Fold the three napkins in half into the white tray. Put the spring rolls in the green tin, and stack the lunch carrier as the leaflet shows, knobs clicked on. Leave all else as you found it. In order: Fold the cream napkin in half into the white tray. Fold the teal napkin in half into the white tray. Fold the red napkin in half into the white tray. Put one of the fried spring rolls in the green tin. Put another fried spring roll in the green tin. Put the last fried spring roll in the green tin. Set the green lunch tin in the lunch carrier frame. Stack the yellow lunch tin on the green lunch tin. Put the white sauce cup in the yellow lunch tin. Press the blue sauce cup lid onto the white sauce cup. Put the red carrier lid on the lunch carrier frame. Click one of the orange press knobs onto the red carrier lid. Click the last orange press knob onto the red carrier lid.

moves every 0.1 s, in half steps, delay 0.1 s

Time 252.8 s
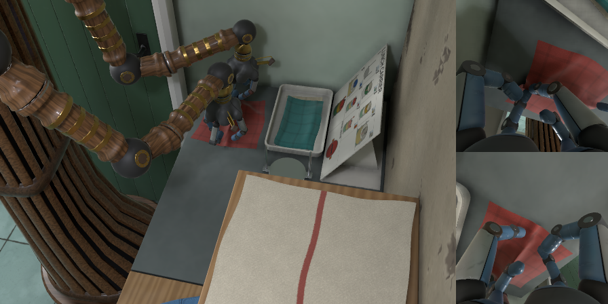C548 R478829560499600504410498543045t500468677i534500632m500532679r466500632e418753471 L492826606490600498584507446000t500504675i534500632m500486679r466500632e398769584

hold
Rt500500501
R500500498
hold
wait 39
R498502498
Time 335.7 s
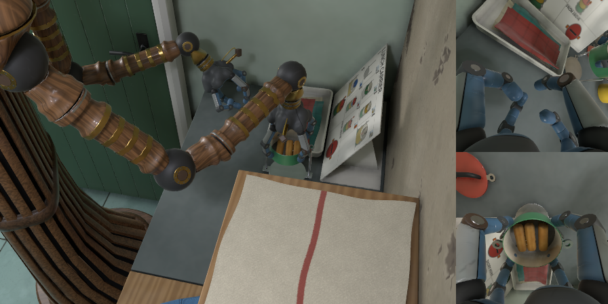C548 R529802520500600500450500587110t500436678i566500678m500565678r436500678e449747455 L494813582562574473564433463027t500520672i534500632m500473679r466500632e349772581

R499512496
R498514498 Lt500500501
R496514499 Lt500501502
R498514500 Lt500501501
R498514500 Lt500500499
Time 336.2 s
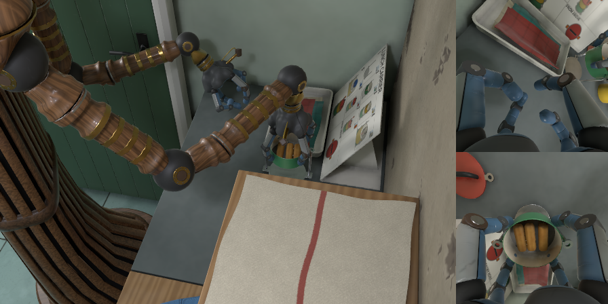C548 R529805519500600500450500587110t500436678i566500678m500565678r436500678e448748455 L494813582562574473564433463027t500520672i534500632m500473679r466500632e349772580

R498512500 Lt500501500
R498514498 Lt500500499
R496518499 Lt500499499
R496524501
R498530500 Lt500500501
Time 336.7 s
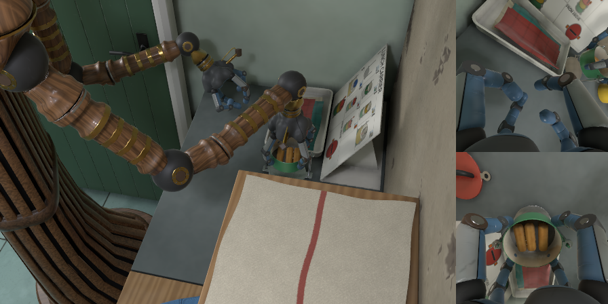C548 R529810519500600500450500587110t500436678i566500678m500565678r436500678e447749455 L494813582562574473564433463027t500520671i534500632m500473679r466500632e349772581

R498532500 Lt500501502
R498532498 Lt500501501
R498530498 Lt500500499
R498528498 Lt500500499
R498524500
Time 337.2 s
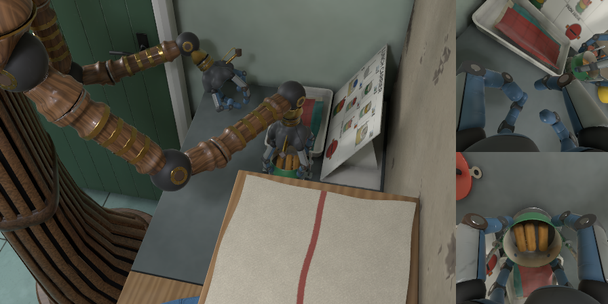C548 R529820519499600500450500587110t500436678i566500678m500565678r436500678e446750456 L494813582562574473564433463027t500520672i534500632m500473679r466500632e349772581

R498516500 Lt500499499
R498510500i472503494r526502494
R498506500 Lt500500501
Lt500501502
R498498498 Lt500501501
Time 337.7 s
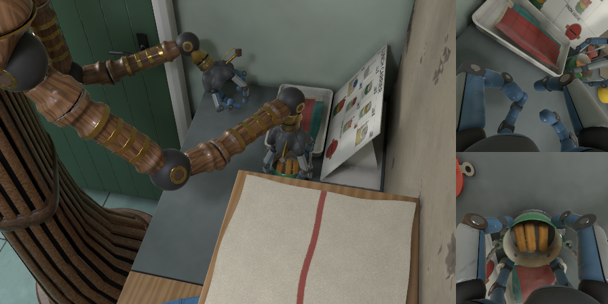C548 R530825519500600500450500587110t500436678i566500678m500565678r436500678e445750457 L494813582562574473564433463026t500519671i534500632m500473679r466500632e349772580

Lt500500499
Lt500500499
hold
R498498500 Lt500499499
R498502500 Lt500499500
Lt500500501
Lt500501502
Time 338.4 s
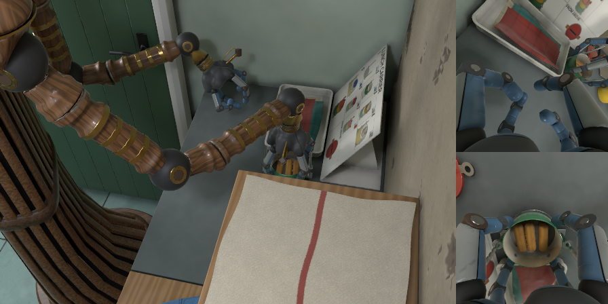C548 R530825519500600500450500587110t500436678i566500678m500565678r436500678e445750457 L494813582562574473564433463026t500519671i534500632m500473679r466500632e349772580

Lt500501501
Lt500500499
Lt500501500
R498502498t500508499i486502498m501486498r513501498 Lt500500499
Rt500499500i499500500m500499500r501500500 Lt500499499
Ri501500500m500501500r499500500
Rt500498500i501500500m500501500r499500500 Lt500500501
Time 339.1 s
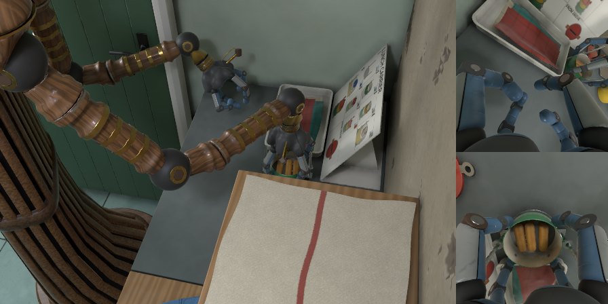C548 R530825519500600500450500587111t500435678i567500678m500566678r436500678e446750457 L494813582562574473564433463027t500520671i534500632m500473679r466500632e349772580

R496502501t500498500i501500500m500501500r498500500 Lt500501502
Rt500497500i502500500m500502500r498500500 Lt500501501
Rt500492500i509500500m500509500r490500500
Rt500492500m500508500
Ri505500500 Lt500500499
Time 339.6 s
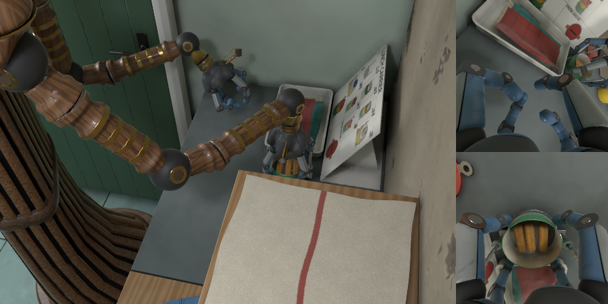C548 R529826519500600500450500587120t500430678i571500678m500570679r431500678e445750457 L494813582562574473564433463027t500520672i534500632m500473679r466500632e349772581

hold
Lt500499499
Lt500500501
hold
hold
R498488498 Lt500500499
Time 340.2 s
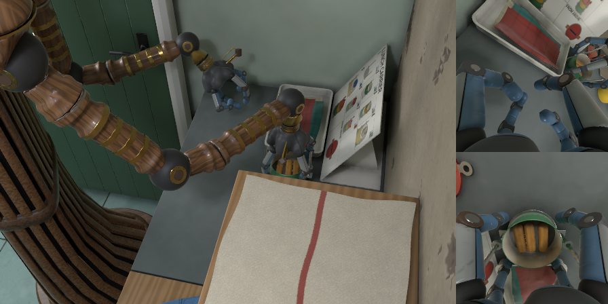C548 R529826519500600500450500587131t500425678i576500678m500575678r424500678e445750457 L494813582562574473564433463027t500520672i534500632m500473679r466500632e349772581

R498476498 Lt500501500
R498468500 Lt500500499
R498460500r500500501 Lt500499499
R498452498
R500446500e517488492 Lt500500501
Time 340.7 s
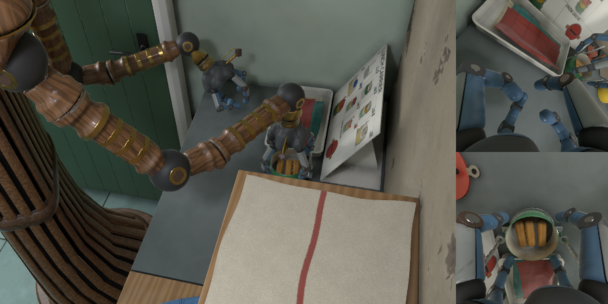C548 R529819519500600500450500587131t500425678i576500678m500575678r424500678e446750456 L494813582562574473564433463027t500520671i534500632m500473679r466500632e349772580

R498440498e519486491 Lt500501502
R497432496 Lt500501501
R495432491
R491438481
R488462467 Lt500500499
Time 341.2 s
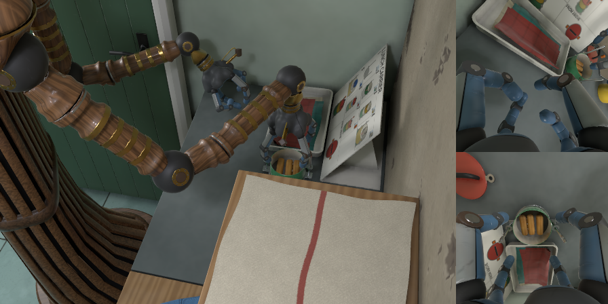C548 R529803518501600500450500587131t500424678i576500678m500575678r424500679e448748454 L494813582562574473564433463027t500520672i534500632m500473679r466500632e349772581

R482488452
R475504433 Lt500499499
R473506417 Lt500500501
R470508409
R468508409
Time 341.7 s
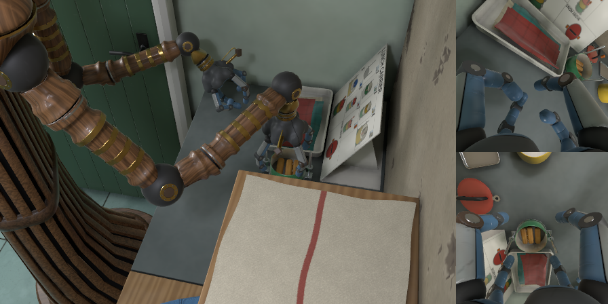C548 R524799503500600500450500587131t500424678i576500678m500575678r424500679e440753446 L494813582562574473564433463027t500519672i534500632m500473679r466500632e349772581

R471510415 Lt500500499
R475512419 Lt500501500
R475516421 Lt500500499
R474518425 Lt500499499
R476518428
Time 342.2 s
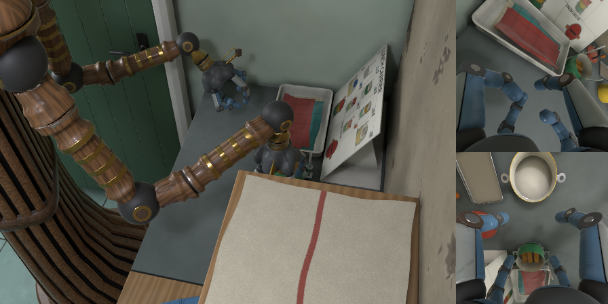C548 R517802479500600501450499587131t500424678i576500678m500575678r424500679e425760439 L494813582562574473564433463028t500520672i534500632m500473679r466500632e349772580

R477520432e464510487 Lt500500501
R480522438 Lt500501502
R480522444 Lt500501501
R484522452
R484522458
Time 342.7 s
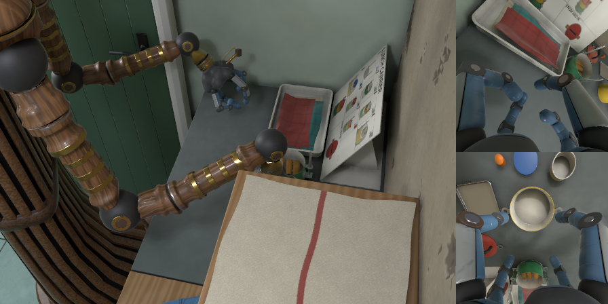C548 R511808461500600501450499587131t500424678i576500678m500575678r424500679e413764437 L494813582562574473564433463027t500520673i534500632m500473679r466500632e349772580

R487524465 Lt500500499
R490524471
R491522479 Lt500499499
R492518487 Lt500500501
R495508493
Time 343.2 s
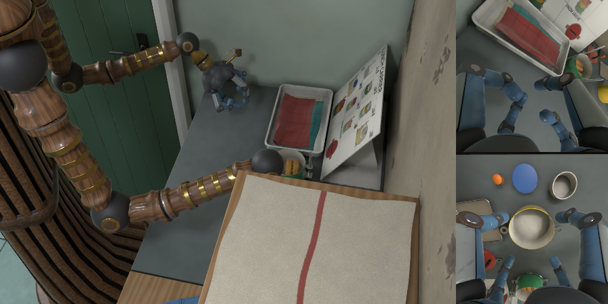C548 R509815452500600500450499587131t500424678i576500678m500575678r424500679e408766438 L494813582562574473564433463027t500520671i534500632m500473679r466500632e349772580

hold
R498498500 Lt500500499
Lt500501500
Lt500500499
Lt500499499
R498502500
R498508500 Lt500500501
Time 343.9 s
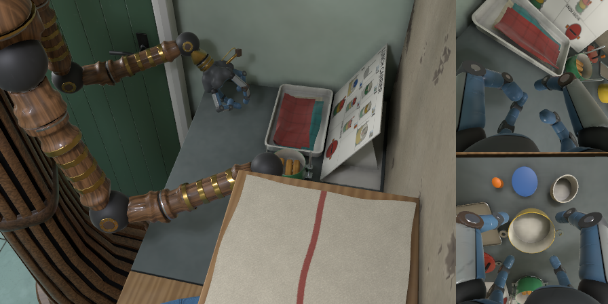C548 R508816451500600500450500587131t500424678i576500678m500575678r424500679e407766438 L494813582562574473564433463027t500520671i534500632m500473679r466500632e349772580

R498516500 Lt500501502
R498524500 Lt500501501
R498528500
R498528500
R498524500500498498500 Lt500500499
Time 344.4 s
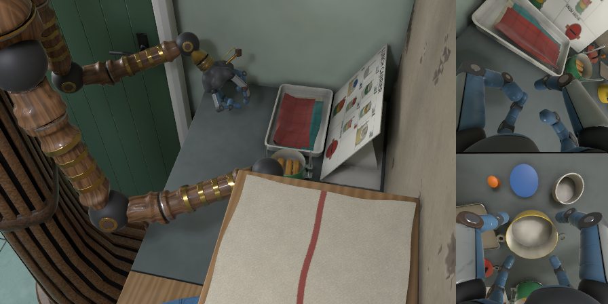C548 R508822451499600500450500587131t500424678i576500678m500575678r424500679e406767439 L494813582562574473564433463027t500520672i534500632m500473679r466500632e349772580

R498518500
R498510500 Lt500499499
R498504500 Lt500500501
hold
hold
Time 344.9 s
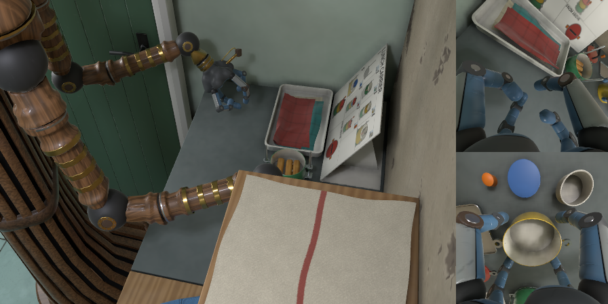C548 R509827451500600500449500586131t500424678i576500678m500575678r424500679e405767440 L494813582562574473564433463027t500520672i534500632m500473679r466500632e349772580

Rt500503501i497500501m500497501r502500500 Lt500500499
Rt500509501i491500501m500491501r508500500 Lt500501500
Rt500512500i488500500m500488500r512500499 Lt500500499
Rt500512500i488500500m500488500r512500500 Lt500499499
Rt500505500i489500500m500490500r511500500
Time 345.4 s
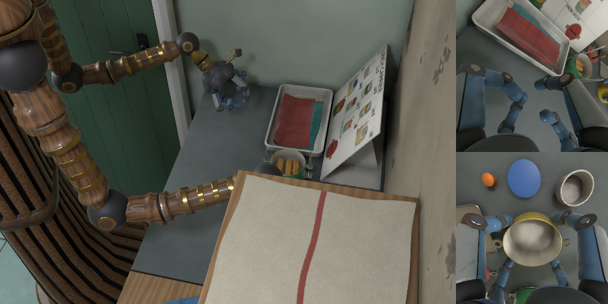C548 R509827451500600500449500586113t500434679i567500679m500567679r433500679e405767440 L494813582562574473564433463027t500520672i534500632m500473679r466500632e349772580

Rt500506499i491500499m500491499r508500499 Lt500500501
Rt500513497i480500496m500480496r518500497 Lt500501502
Rt500520495i472500493m500471493r527500494 Lt500501501
Rm501472493r526500494
hold
Lt500500499
hold
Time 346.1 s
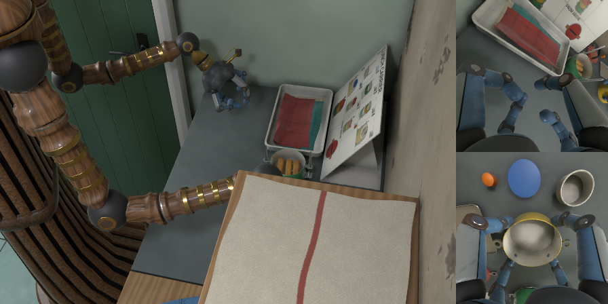C548 R509827451500600500449500586110t500436679i565500679m499565679r436500679e405767440 L494813582562574473564433463027t500520672i534500632m500473679r466500632e349772580

Lt500499499
R498494500 Lt500500501
R498484500
R498470500
R498458502 Lt500500499
R499450508 Lt500501500
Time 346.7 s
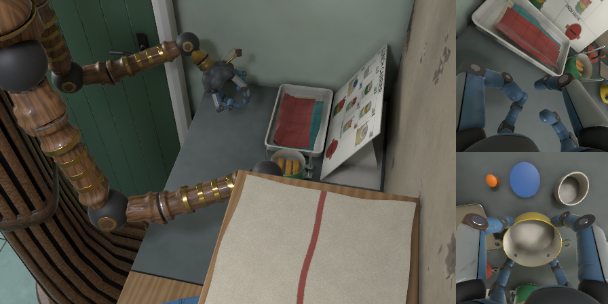C548 R509823451500600500449500586110t500436679i565500679m499565679r436500679e405767440 L494813582562574473564433463027t500520673i534500632m500473679r466500632e349772580

R505446524 Lt500500499
R512444543e540486479 Lt500499499
R516448560
R519454570 Lt500500501
R522460578 Lt500501502
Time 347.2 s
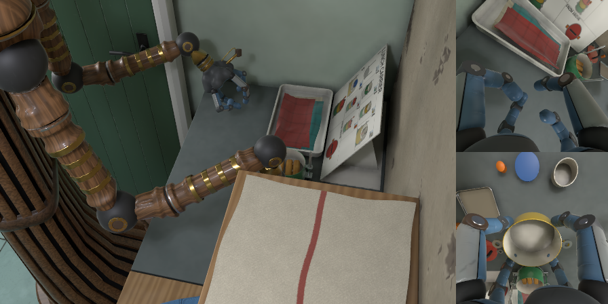C548 R512809461500600499450501586110t500436679i565500679m499565679r436500679e412765437 L494813582562574473564433463026t500519671i534500632m500473679r466500632e349772580

R523464582 Lt500501501
R524470588
R524474592
R524480592 Lt500500499
R524486588
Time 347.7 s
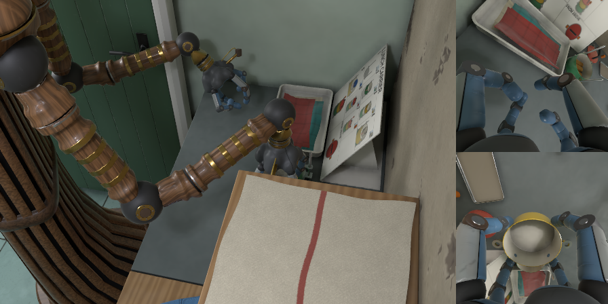C548 R519801485500600499450501586110t500436679i565500679m499565679r436500679e428759439 L494813582562574473564433463027t500520672i534500632m500473679r466500632e349772580

R523490586 Lt500499499
R523490582t500518496m502472493 Lt500499500
R520492576 Lt500501501
R517496568 Lt500501501
R514502561 Lt500500499
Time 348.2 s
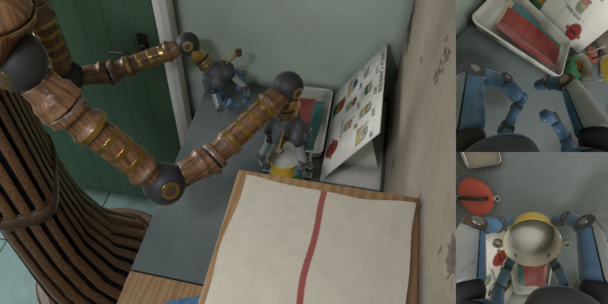C548 R526799507500600499449500586110t500436679i565500679m500565679r436500679e442752447 L494813582562574473564433463027t500520672i534500632m500473679r466500632e349772580

R513504551 Lt500500499
R509506539 Lt500500499
R506508529 Lt500499499
R502504516 Lt500499500
Lt500500501
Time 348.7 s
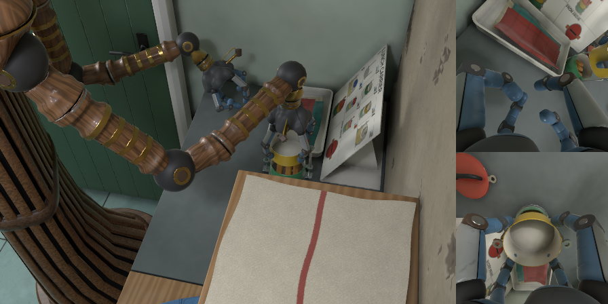C548 R529801519500600499449500586110t500436679i565500679m500565679r436500679e449748454 L494813582562574473564433463026t500519671i534500632m500473679r466500632e349772581

Lt500501502
hold
Lt500500499
Lt500500499
R498500500
R496506499 Lt500499499
